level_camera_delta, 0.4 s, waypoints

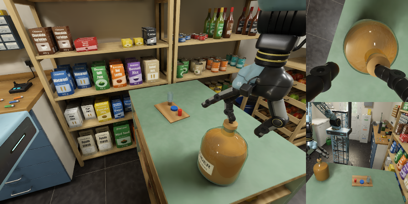R 265 283 338, -1 100 1, -57 -1 82, 56, tips 0 -41 176, 30 124 158, 0 39 178, -30 124 157. Camera 550, -2 52 86, 100 3 0

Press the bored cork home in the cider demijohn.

R501519499500500500501t500500500i500500500m500500500r500500500
